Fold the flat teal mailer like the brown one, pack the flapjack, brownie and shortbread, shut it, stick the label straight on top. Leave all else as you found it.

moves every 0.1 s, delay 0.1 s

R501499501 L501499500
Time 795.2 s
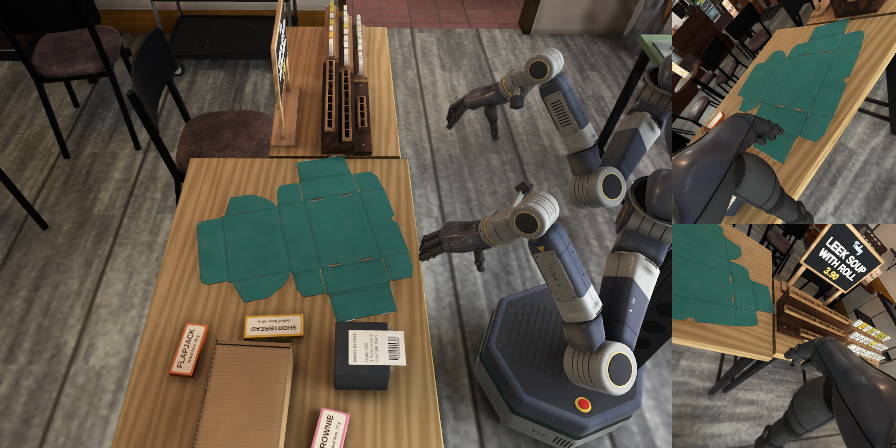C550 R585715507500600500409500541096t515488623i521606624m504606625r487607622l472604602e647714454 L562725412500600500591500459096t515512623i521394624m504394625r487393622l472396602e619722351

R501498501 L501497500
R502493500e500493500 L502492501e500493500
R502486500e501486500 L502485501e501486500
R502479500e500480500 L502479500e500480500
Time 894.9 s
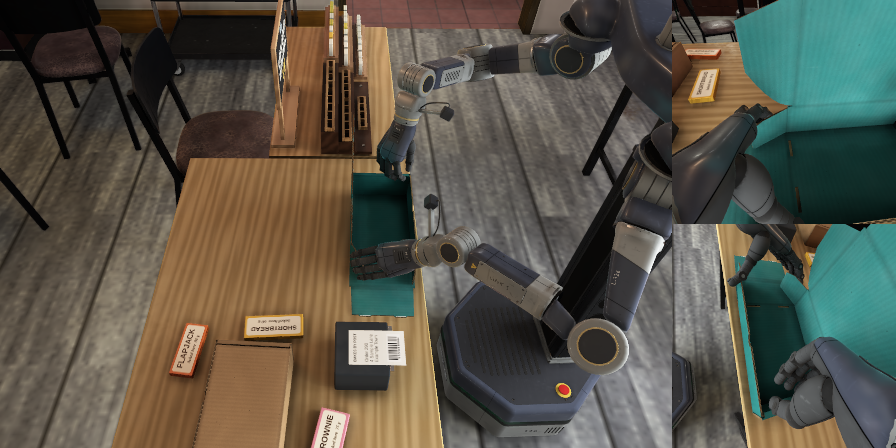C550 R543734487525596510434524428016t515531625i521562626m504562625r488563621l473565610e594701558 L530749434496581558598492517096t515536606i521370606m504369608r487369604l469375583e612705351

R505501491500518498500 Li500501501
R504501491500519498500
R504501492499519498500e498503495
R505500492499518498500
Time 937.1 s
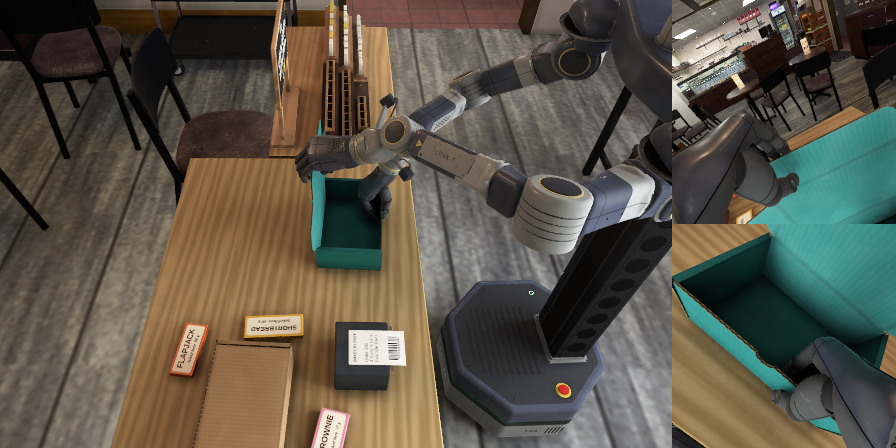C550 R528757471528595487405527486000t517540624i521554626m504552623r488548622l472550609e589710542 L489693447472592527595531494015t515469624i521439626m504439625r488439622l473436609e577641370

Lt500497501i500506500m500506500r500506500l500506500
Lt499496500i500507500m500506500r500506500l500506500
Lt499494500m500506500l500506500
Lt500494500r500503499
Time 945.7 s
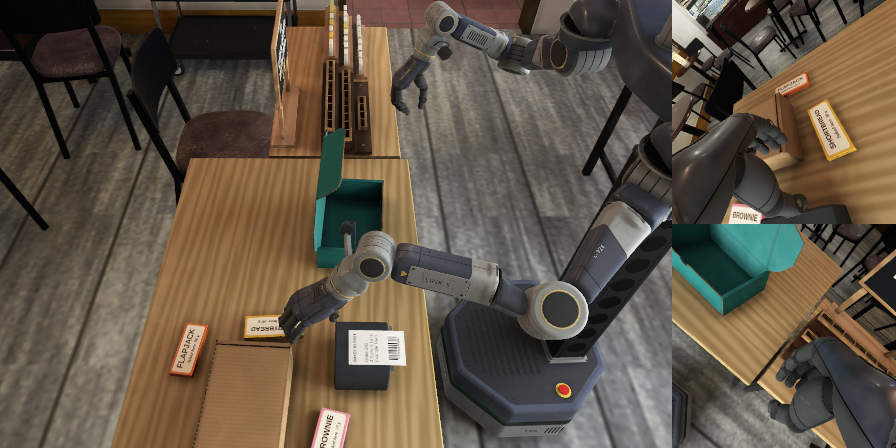C550 R553720542528596491405525480024t515527624i521566625m504566626r487567622l472569609e629702573 L486732376500600500598500522067t515494625i521412626m504412625r488411622l473409608e586686360

R508496519 L492501492500497501500
R504498509 L497500496
L500499498
hold
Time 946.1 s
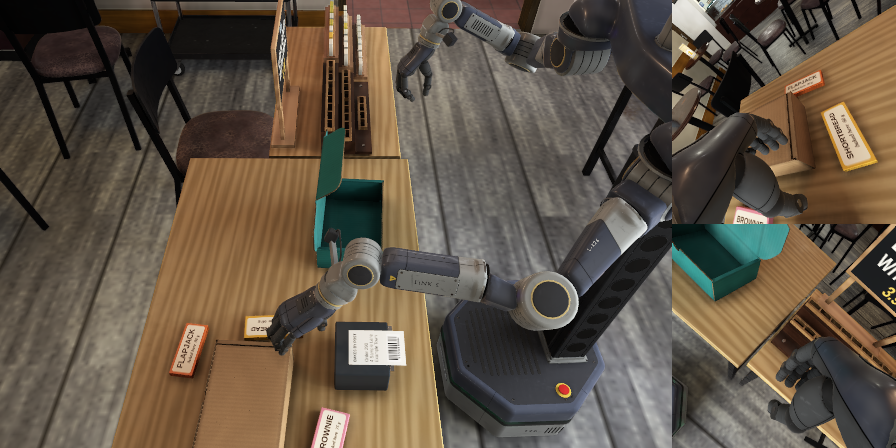C550 R555719550528596492405526480024t515527624i521566625m504566626r487567622l472569609e632701574 L482733373500600500597500525067t515494625i521412626m504412625r488411622l473409608e585686361

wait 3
R501499499
L502499499
R501499499
hold
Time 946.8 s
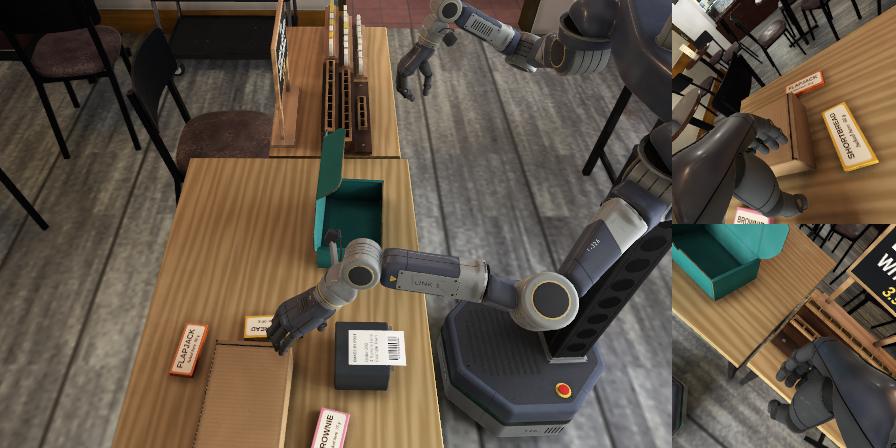C550 R555719550528596492405526480024t515527624i521566625m504566626r487567622l472569609e631701574 L482732372500600500597500526067t515494625i521412626m504412625r488411622l473409608e585686361

hold
hold
B502505496
B507515488
B512526479
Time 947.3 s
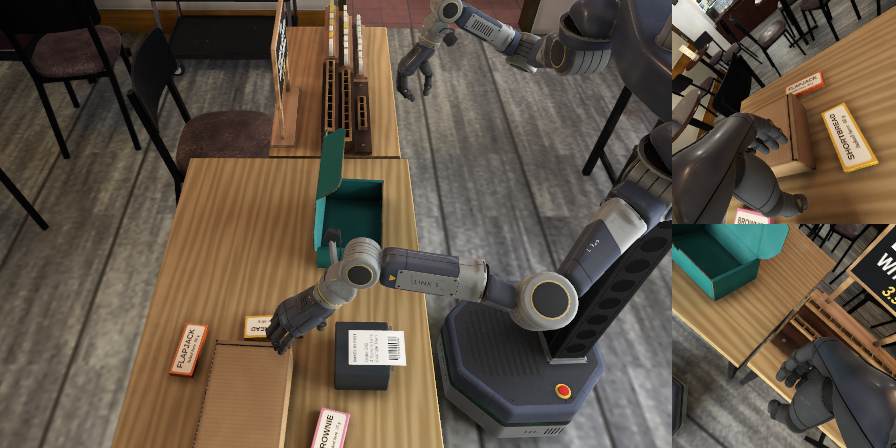C550 R556719550527596491405525481024t515527624i521566625m504566626r487567622l472569609e632701571 L480732373499600499597501524067t515494625i521412626m504412625r488411622l473409608e582686359

B516536472
B520544467
B523550461
B526554457
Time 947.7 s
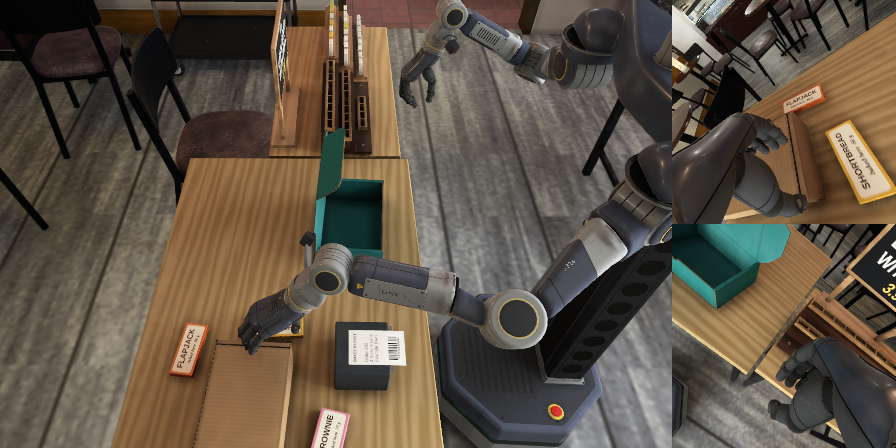C550 R557719539527596489404526491024t515527624i521566625m504566626r487567622l472569609e635701555 L464732372500600500599500514067t515494625i521412626m504412625r488411622l473409608e564686349

B527557454
B528558454
B528557455
B526554457
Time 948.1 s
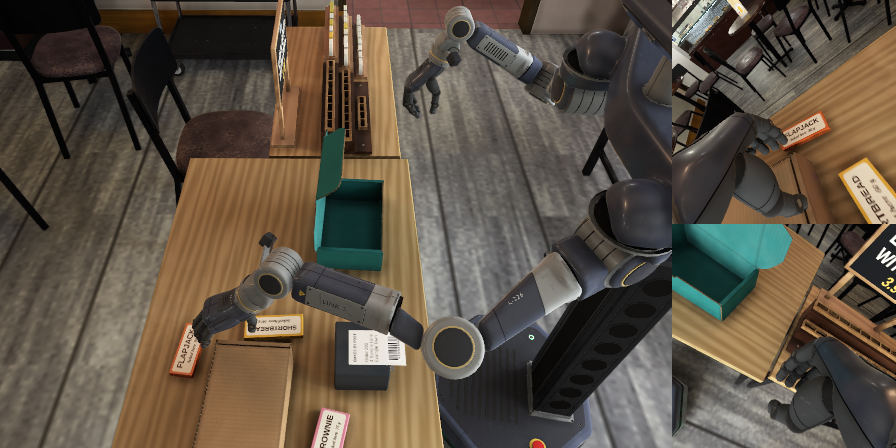C550 R558719527525596485403526505024t515527624i521566625m504566626r487567622l472569609e637701531 L442732375500600500600500500067t515494625i521412626m504412625r488411622l473409608e538686338

B523549460
B520543466
B516535472
B512526479
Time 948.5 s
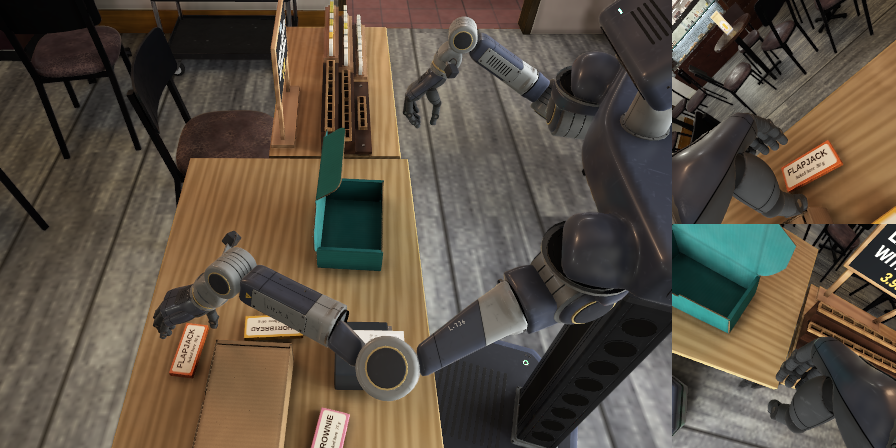C550 R557719518523596483404526514024t515527624i521566625m504566626r487567622l472569609e637701517 L426733378500600500600500490067t515494625i521412626m504412625r488411622l473409608e521686332

B507516488
B503506496
hold
hold
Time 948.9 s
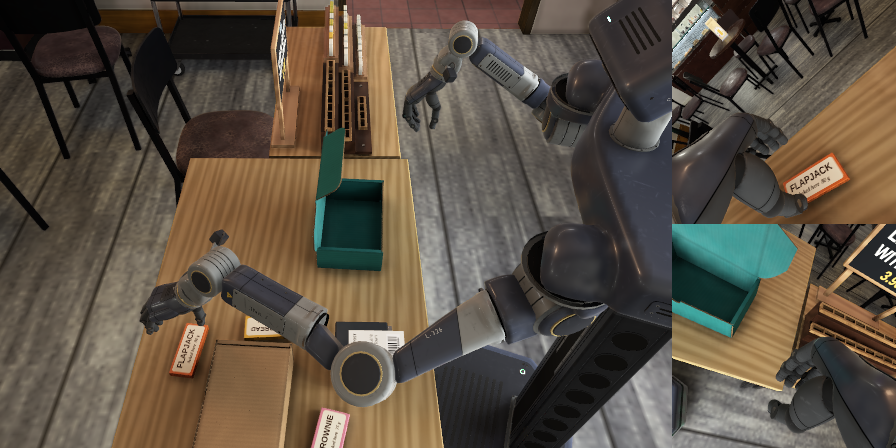C550 R556719516523596482405526517024t515527624i521566625m504566626r487567622l472569609e636701510 L421732380500600500599500487067t515494625i521412626m504412625r488411622l473409608e512686330

hold
hold
hold
hold
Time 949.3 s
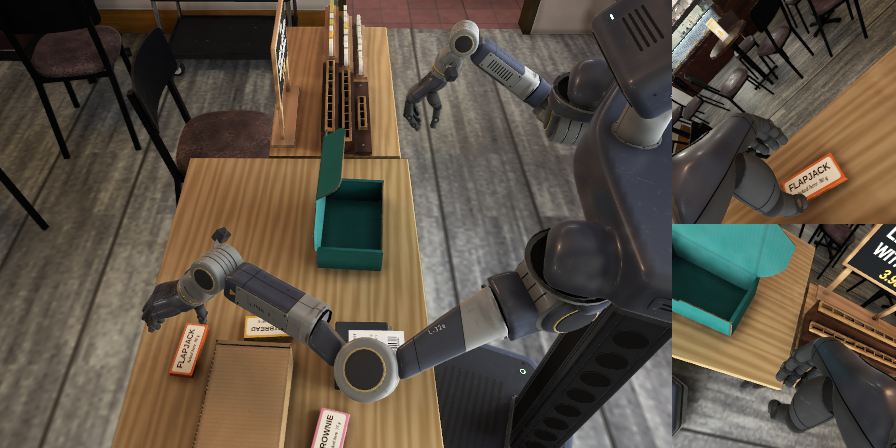C550 R556719516523596482405526517024t515527624i521566625m504566626r487567622l472569609e636701510 L422733380500600500599500487067t515494625i521412626m504412625r488411622l473409608e512686331

hold
L502500500
L501504500
L500508499
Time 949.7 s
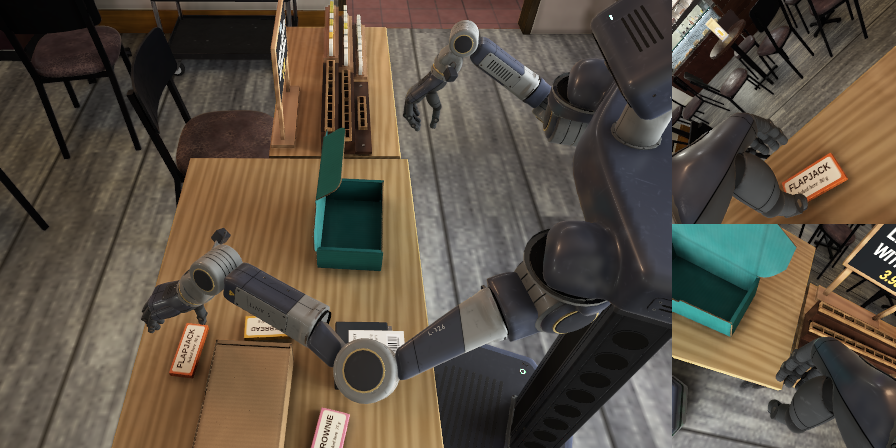C550 R557719516523596482405526517024t515527624i521566625m504566626r487567622l472569609e636701510 L422733380500600500599500487067t515494625i521412626m504412625r488411622l473409608e512686330

L500512499
L501514499
L501513500
L501510500
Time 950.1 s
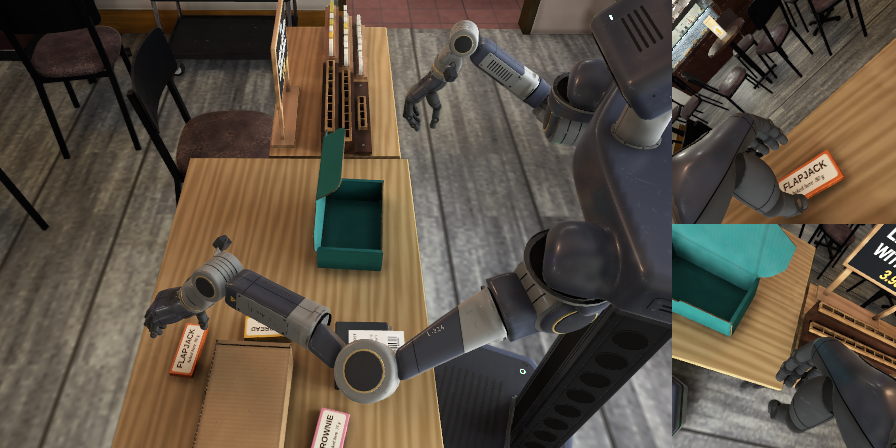C550 R556719516523596482405526517024t515527624i521566625m504566626r487567622l472569609e636701510 L421739380500600500599500487067t515494625i521412626m504412625r488411622l473409608e513689332

L501505499
L501501499
hold
hold
L501515499
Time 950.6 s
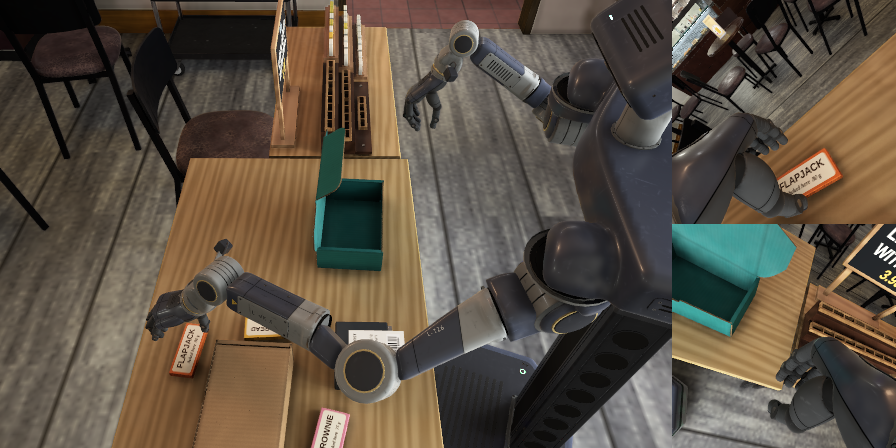C550 R556719516523596482405526517024t515527624i521566625m504566626r487567622l472569609e636701510 L421741380500600500599500487067t515494625i521412626m504412625r488411622l473409608e513690332

L500530499
L500533499
L500528499500501500500
L501523499
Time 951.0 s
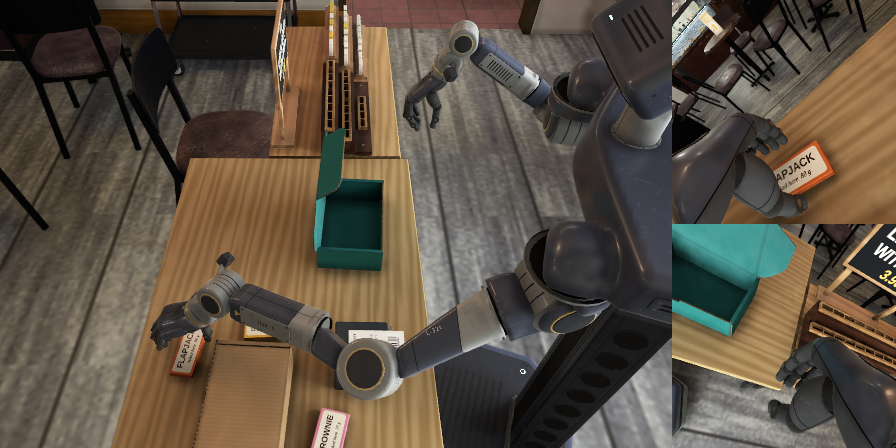C550 R556719516523596482405526517024t515527624i521566625m504566626r487567622l472569609e636701510 L421754380500600500599500486067t515494625i521412626m504412625r488411622l473409608e515694336

L502516499
L502508499
L501502499
hold
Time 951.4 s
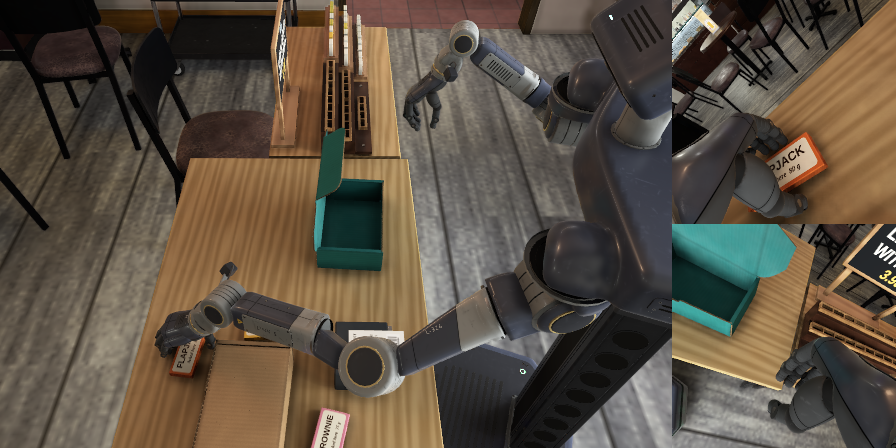C550 R557719516523596482405526517024t515527624i521566625m504566626r487567622l472569609e636701510 L421759380500600500599500486067t515494625i521412626m504412625r488411622l473409608e515696337

Lt500498500i500502500m500504500r500503500l500505501
L501499500t500497500i500503500m500505500r500504500l500507501
Lm500505500r500504500
Lt500497500i500503500m500505500r500504500l500504500
Lt500497500i500503500m500505500r500505500l500504500
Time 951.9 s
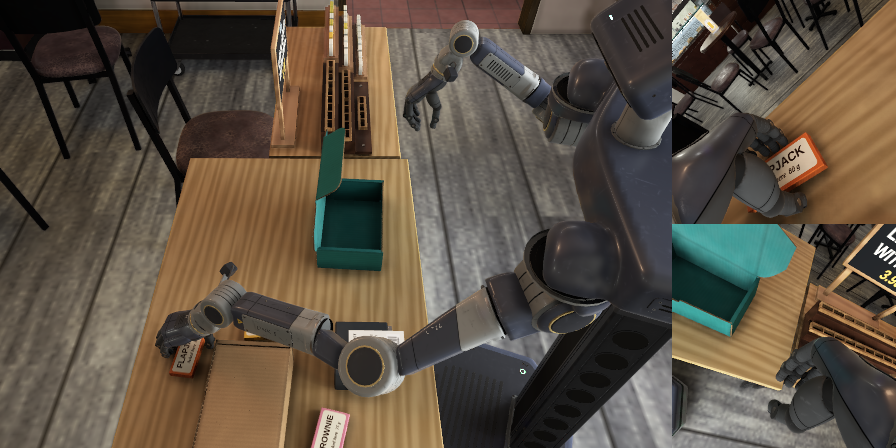C550 R556719516523596482405526517024t515527624i521566625m504566626r487567622l472569609e636701510 L421759380500600500599500486061t515492625i521415626m504417625r488415622l473416610e515696337

Li500503500m500505500r500505500
Lt500497500i500504500m500505500r500505500l500503500
Lt500497500i500504500m500505500r500505500l500503500
Lt500496500i500505500m500505500r500505500l500503500
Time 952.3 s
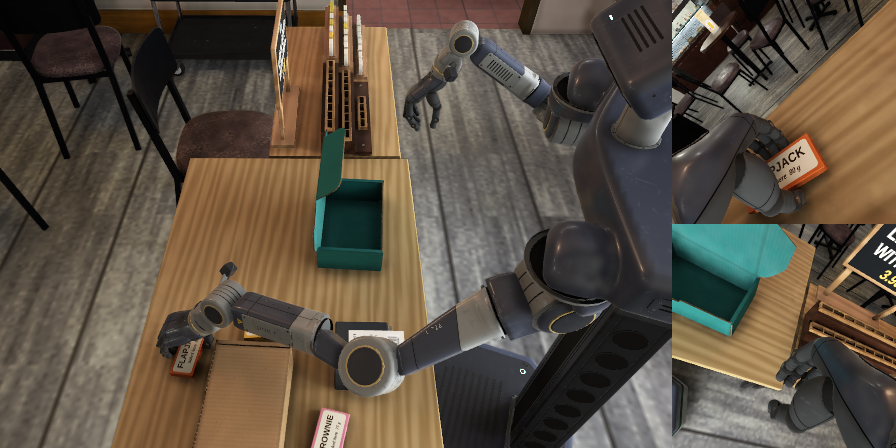C550 R556719516523596482405526517024t515527624i521566625m504566626r487567622l472569609e636701510 L421759380500600500599500486052t515488625i521419626m504423625r488421622l473421610e515696337

Lt500496500i500506500m500505500r500506500l500503500
Lt500500499i500506500m500500499r500506499l500503500
Li500506499r500506499l500504500
Lm500499500r500500499l500504500
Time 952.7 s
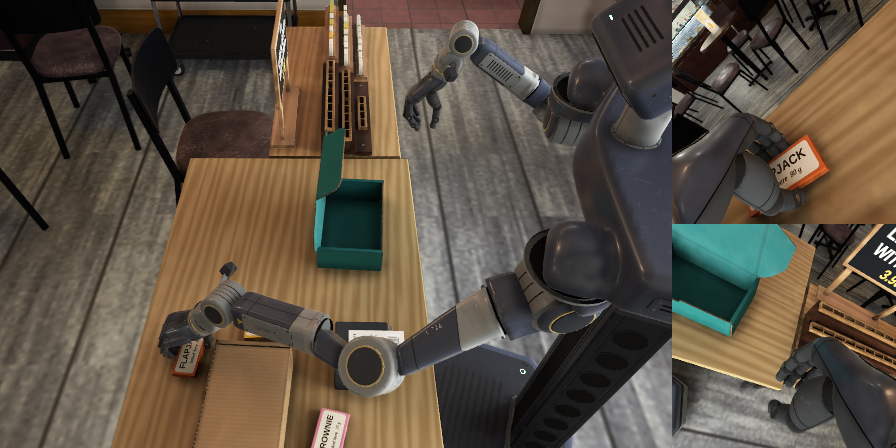C550 R556719516523596482405526517024t515527624i521566625m504566626r487567622l472569609e636701510 L421759380500600500599500486048t516489624i521426626m504426625r488428622l473424610e515696337

Lt500493500i500502499m500502500r500501500l500505500
Lt500487500i500502500m500504500
Lt500485499i500505499m500504499r500501500
Lt500487499r500502499
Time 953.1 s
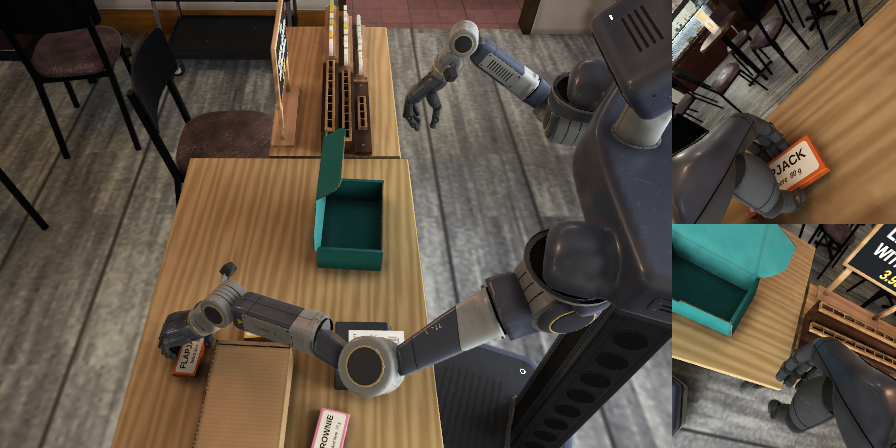C550 R556719516523596482405526517024t515527624i521566625m504566626r487567622l472569609e636701510 L421759380500600500599500486046t516487624i521426625m504426625r487428622l472429610e515696337

Li500508499m500505499l500501500
hold
Lt500487498
hold
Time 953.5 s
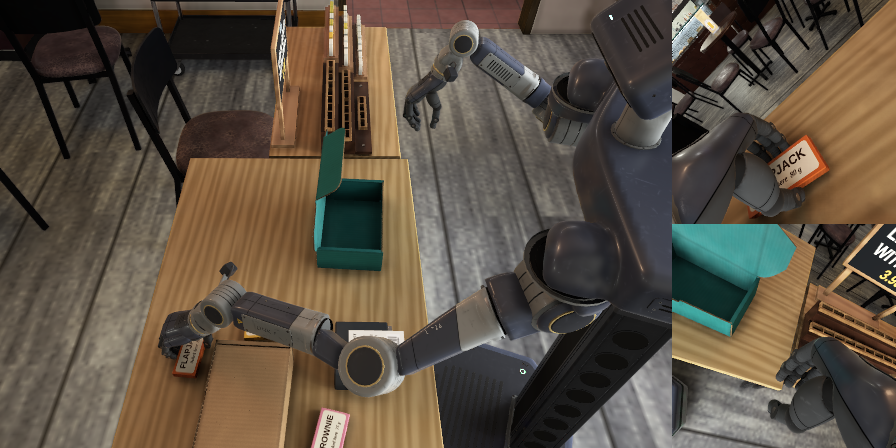C550 R556719516523596482405526517024t515527624i521566625m504566626r487567622l472569609e636701510 L421759380500600500599500486045t516487625i521427625m504427625r487428621l472431610e515696337

L501498499
L501491499e498494497
L501482499
L501469499
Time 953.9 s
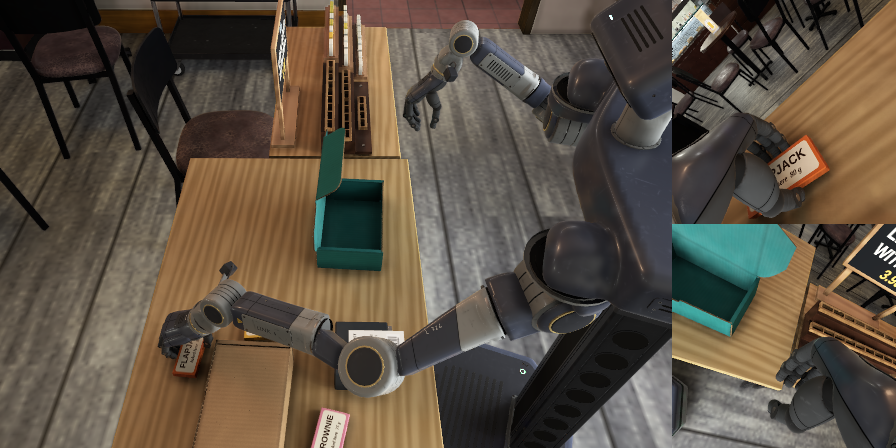C550 R556719516523596482405526517024t515527624i521566625m504566626r487567622l472569609e636701510 L421756380500600500599500486045t516487624i521427626m504427625r487428621l472431610e515694335

L502459500
L505454502
L510458504e497485489
L521468510500501500500
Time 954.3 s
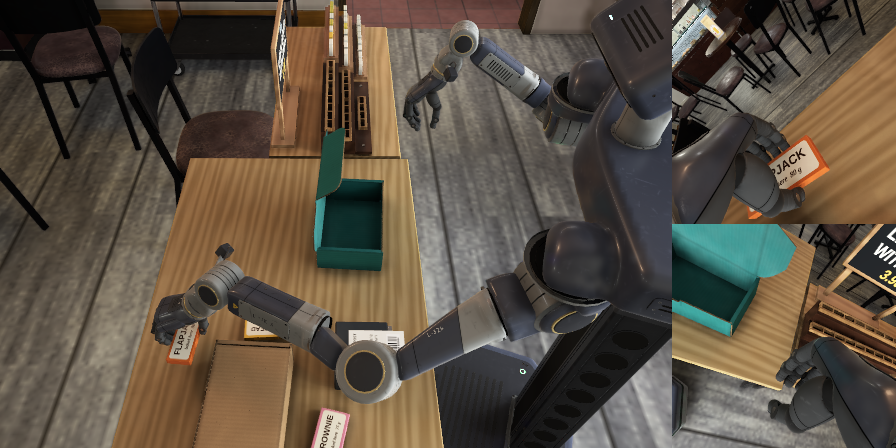C550 R556719516523596482405526517024t515527624i521566625m504566626r487567622l472569609e636701510 L422739381500600500599500486045t516487624i521427626m504427625r487428621l472431610e513689330

L532480515
L541490519500502499500
L546494522500503499500
L547496523e507508493
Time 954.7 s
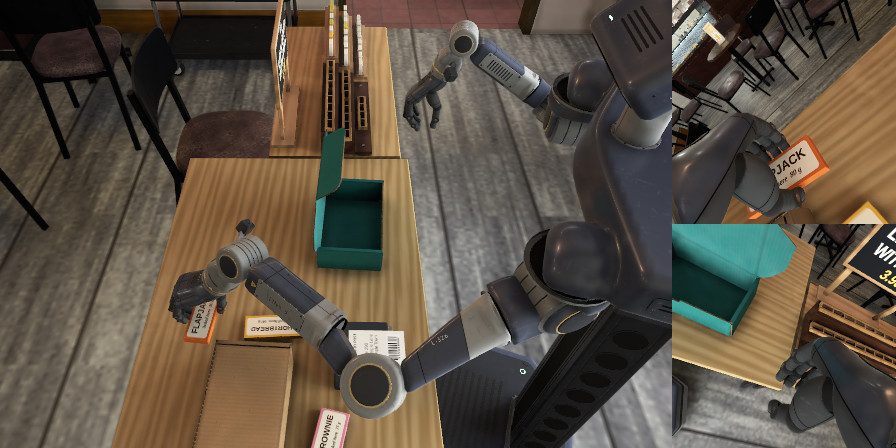C550 R556719516523596482405526517024t515527624i521566625m504566626r487567622l472569609e636701510 L435731387500600500599500484045t516487624i521427626m504427625r487428621l472431610e515690326

L548497522500502500500e506507495
L549497518500503500500e506508495
L549498513e507510494
L550499506500502499500e510511492
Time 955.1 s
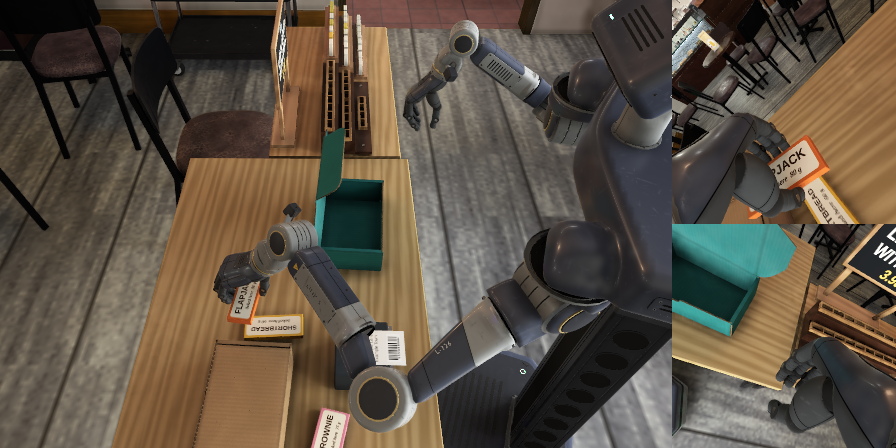C550 R557719516523596482405526517024t515527624i521566625m504566626r487567622l472569609e636701510 L458729397499600500598501480045t516487624i521427626m504427625r487428621l472431610e520695322

L552500500500502499500e512511489
L553500498500502499500e513511489
L553500498500502499500t499487499e512511492
L552500501500502499500e509510497
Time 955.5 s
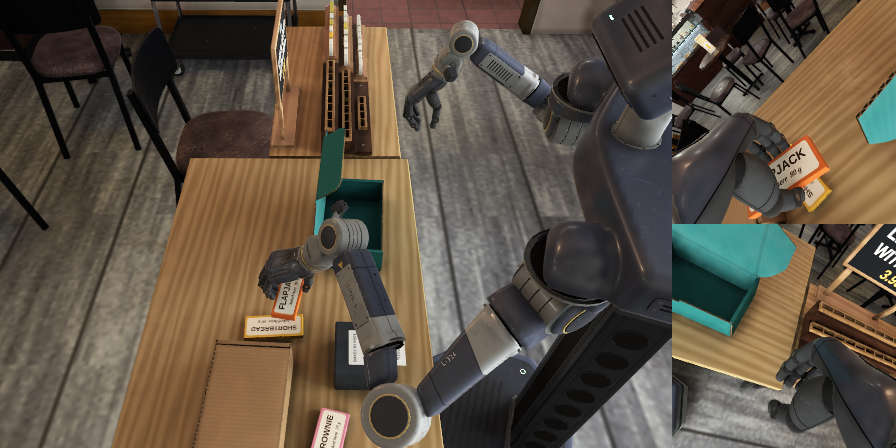C550 R557719516523596482405526517024t515527624i521566625m504566626r487567622l472569609e636701510 L478729398499600500598501478045t516487624i521427626m504427625r487428621l472431610e524699318

L551500505e505510503
L549500510500501499500e500509511
L545501516500502499500e495508519
L534501525e488505531
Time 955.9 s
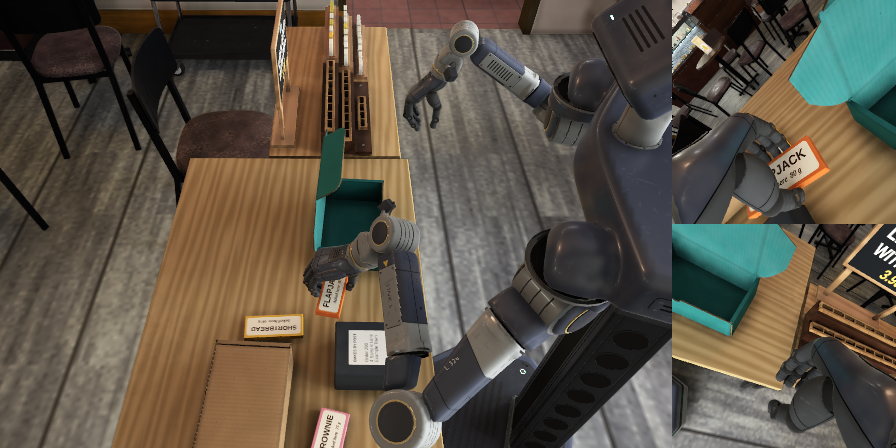C550 R557719516523596482405526517024t515527624i521566625m504566626r487567622l472569609e636701510 L503729401499600501597501476045t515487625i521427625m504427625r487428621l472431610e526704321

L523501535e484502542
L512501544499501500500e483498550
L505501549e484495552
L502500551e488493552
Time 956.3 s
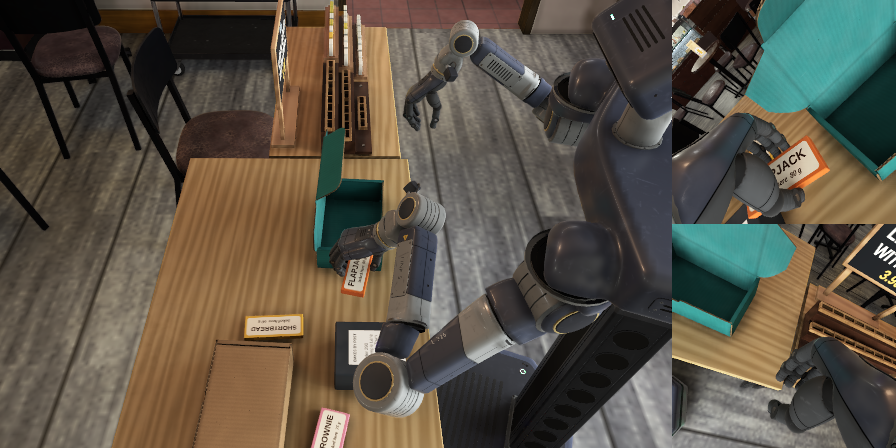C550 R556719516523596482405526517024t515527624i521566625m504566626r487567622l472569609e636701510 L511730418500600499597500475045t515487625i521427625m504427625r487428621l472431610e519703342

L503500551501501500500e493492550
L503500551e497491548
L502502550e500490546
L502506546e503491541
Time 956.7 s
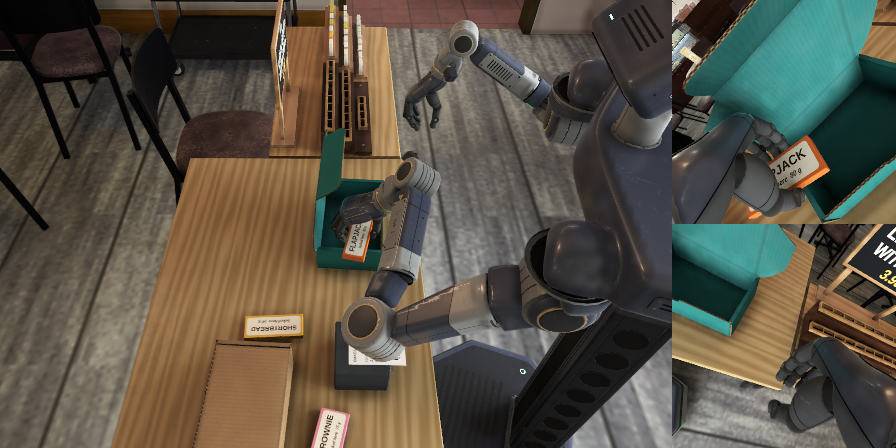C550 R557719516523596482405526517024t515527624i521566625m504566626r487567622l472569609e636701510 L512730438500600499597500474045t515487625i521427625m504427625r487428621l472431610e517701359

L501512541501501500500
L500523531
L499534520
L498539511
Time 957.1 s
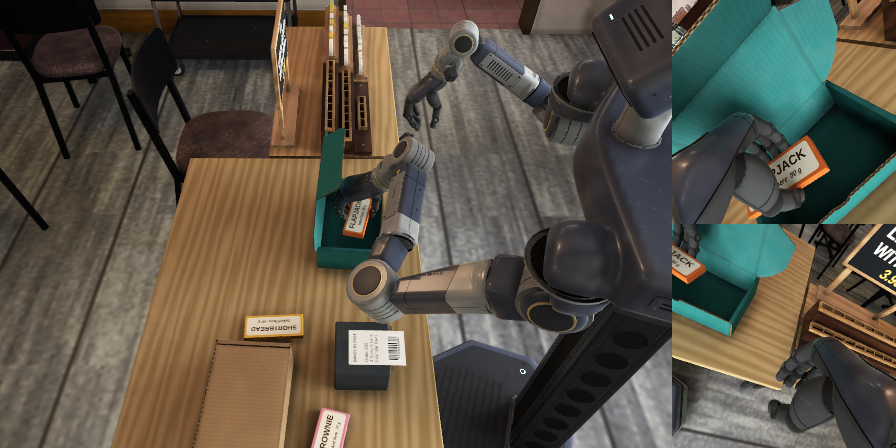C550 R557719517523596482405526517024t515527624i521566625m504566626r487567622l472569609e636701510 L512738458500600500596500473045t515487625i521427625m504427625r487428621l472431610e521700375

L498538505e508510502
L499532502e506508500
L500525500e505507499
L501516499
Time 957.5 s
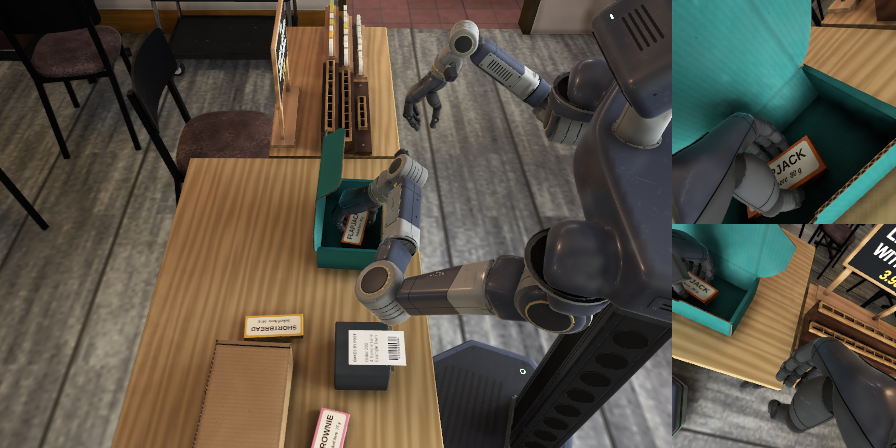C550 R557719516523596482405526517024t515527624i521566625m504566626r487567622l472569609e636701510 L511752461500600500596500473045t515487625i521427625m504427625r487428621l472431610e523703375

L501509498
L500504498
hold
hold
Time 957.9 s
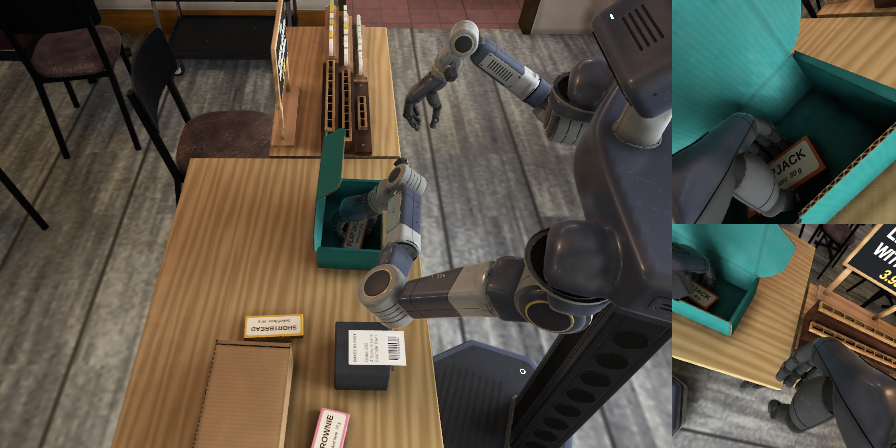C550 R557719516523596482405526517024t515527624i521566625m504566626r487567622l472569609e636701510 L511758461500600500596500473045t515487625i521427625m504427625r487428621l472431610e524705375

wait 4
L500498499
hold
hold
hold
Lt500493499i500503499m500502499r500501500
Lt500501500i500501500m500501500r500501500
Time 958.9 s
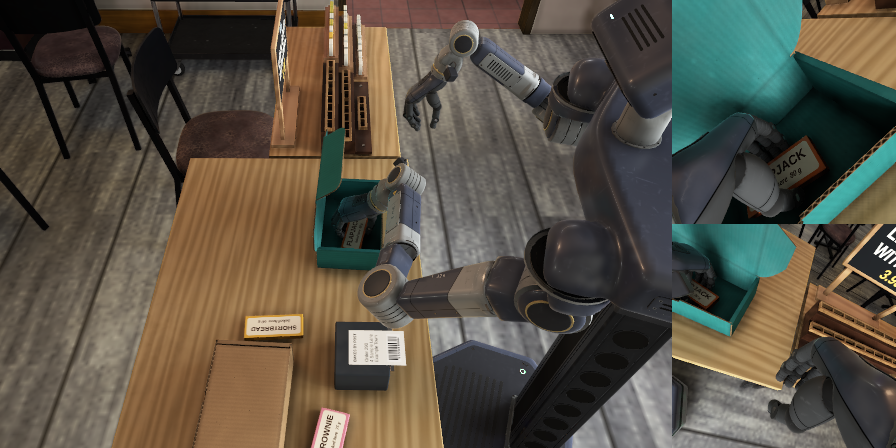C550 R557719516523596482405526517024t515527624i521566625m504566626r487567622l472569609e636701510 L511757461500600500596500473045t515487625i521427625m504427625r487428621l472431610e524705375

Lt500501500i500498500m500498500r500498500l500498500
Lt500502500i500497500m500497500r500497500l500497500
Lt500503500i500496500m500496500r500495500l500495500
Lt500506500i500491500m500490500r500490500l500488500
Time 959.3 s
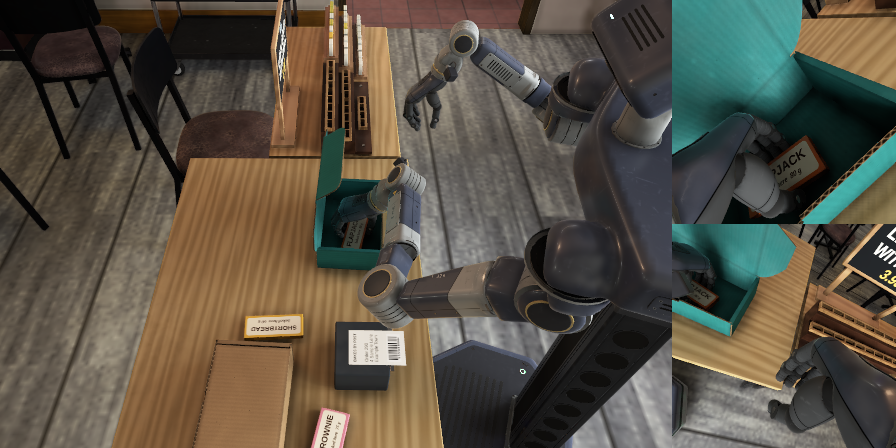C550 R557719516523596482405526517024t515527624i521566625m504566626r487567622l472569609e636701510 L511757461500600500596500473050t515489625i521424625m504425625r487425621l472428610e524705375

Lt500503500i500491500r500490500l500485500
Lt499500500i500494500
Lt500498500
hold
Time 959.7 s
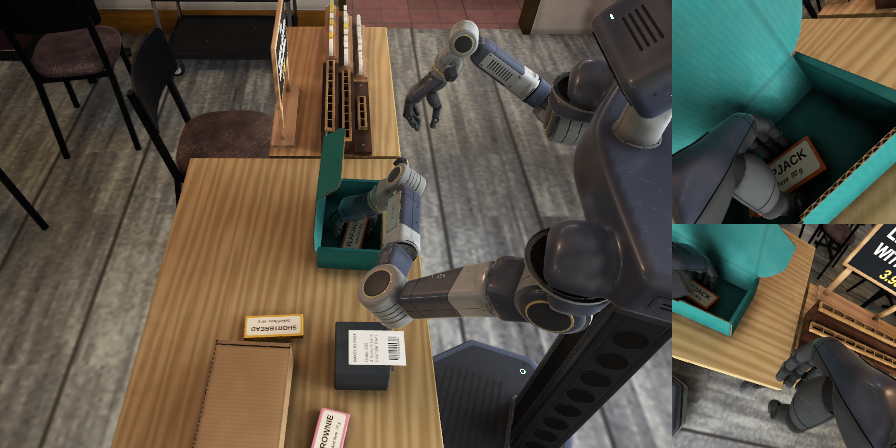C550 R557719516523596482405526517024t515527624i521566625m504566626r487567622l472569609e636701510 L511757461500600500596500473062t515493625i521415626m504416625r487415621l472413610e524705375

L501491498t500499500
L501475498
L501464498
L502462497e491486504
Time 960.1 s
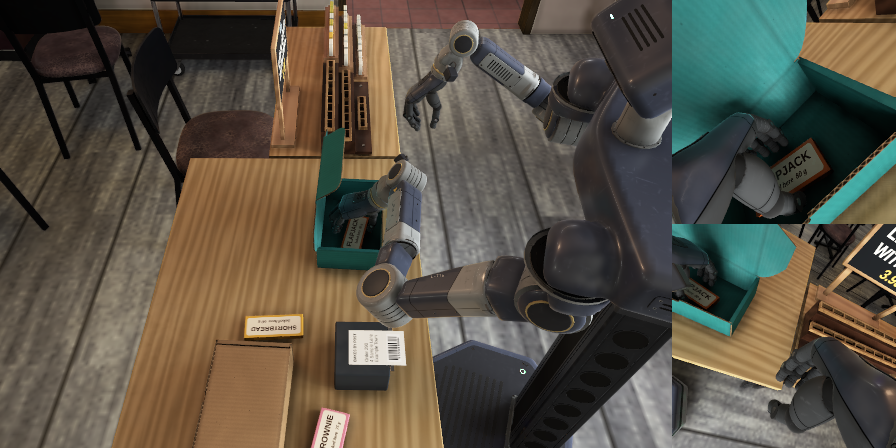C550 R557719516523596482405526517024t515527624i521566625m504566626r487567622l472569609e636701510 L511750461500600500596500473061t515491625i521415626m504415625r487415621l472413610e523702375

L503462496e491484504
L503461496e492484504
L502470497
L502486498
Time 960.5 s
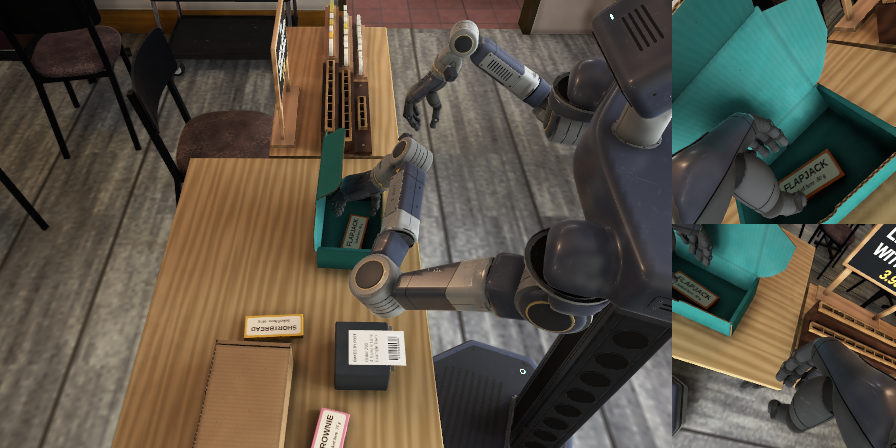C550 R557719516523596482405526517024t515527624i521566625m504566626r487567622l472569609e636701510 L512734460500600501596500473061t515491625i521415626m504415625r487415621l472413610e519696376

hold
hold
hold
L500500498
L500500497t500504500i500495500m500495500r500495500l500497499
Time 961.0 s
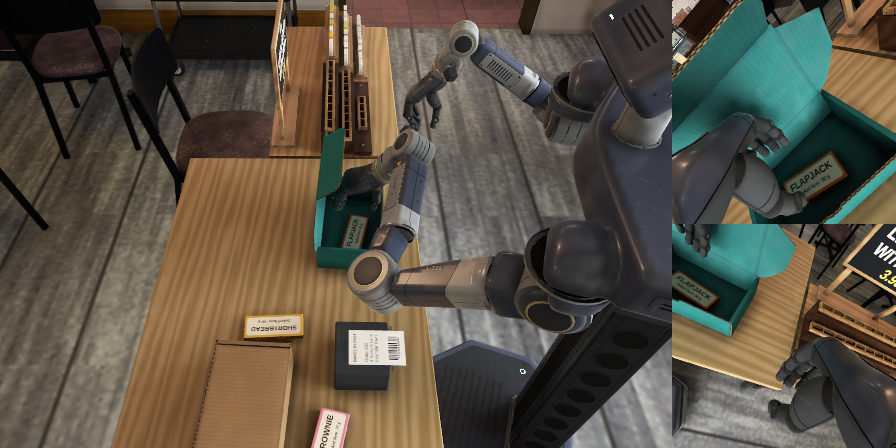C550 R557719516523596482405526517024t515527624i521566625m504566626r487567622l472569609e636701510 L512732459500600500596500473061t515491625i521415626m504415625r487415621l472413610e519696377

L500499491t500505500m500494500r500494500l500495499
L500499483i500496500
L499498470500499500500
L498497459
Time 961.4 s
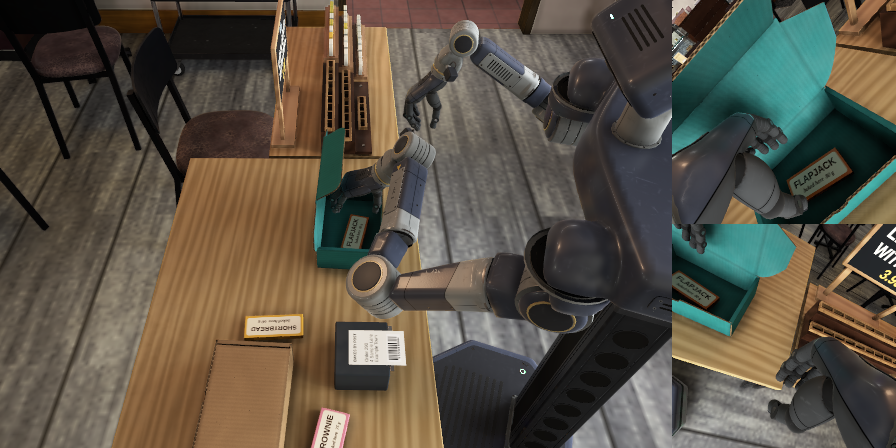C550 R557719517523596482405526517024t515527624i521566625m504566626r487567622l472569609e636701510 L512732456500600500596500473070t515496625i521411626m504410625r487409621l472408608e519697373

L498497452500499500500e496509460
L498497449500499500500e497507456
L498497448500498500500e501508454
L498497448e506508453
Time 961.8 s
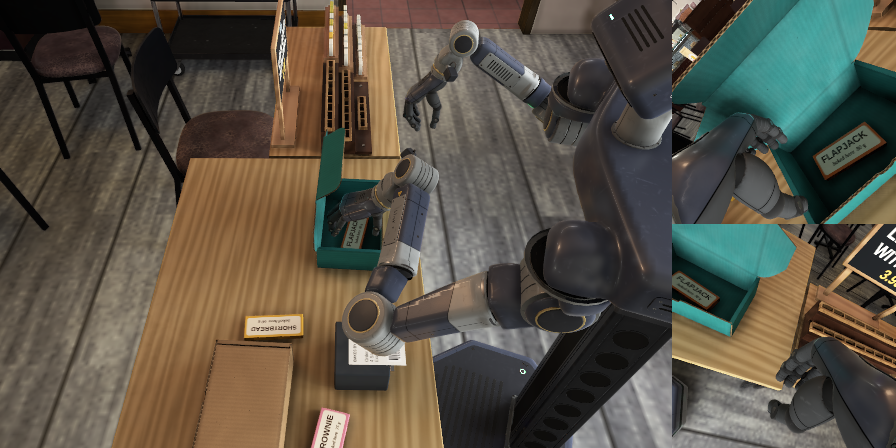C550 R557719516523596482405526517024t515527624i521566625m504566626r487567622l472569609e636701510 L511731436500600501597500475071t515496625i521410626m504410625r487409621l472409609e517702356

L498498448499499500500e509507452
L497498448e513505451
L493498449e517503449
L489498450499499499500e521500449
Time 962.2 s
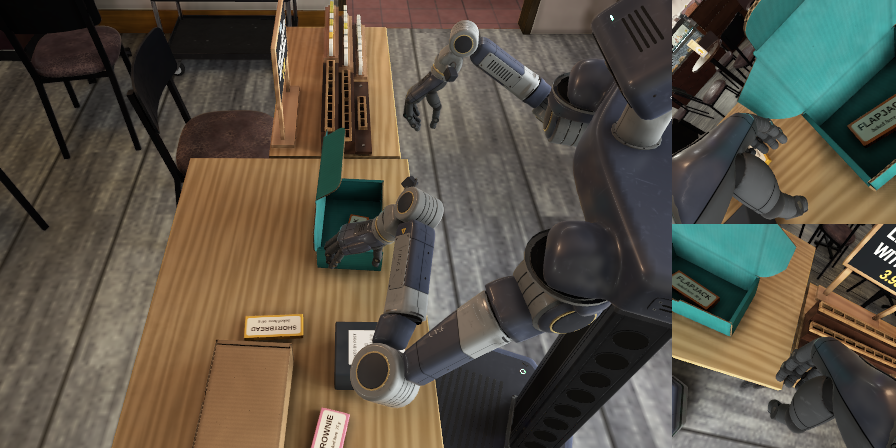C550 R557719516522596482405526517024t515527624i521566625m504566626r487567622l472569609e636701510 L509730411499600501597501476071t515496625i521410626m504410625r487409621l472409609e524705328

L485499451e525497449
L482499452e529496450
L481499452e533494453
L481500452e535492458
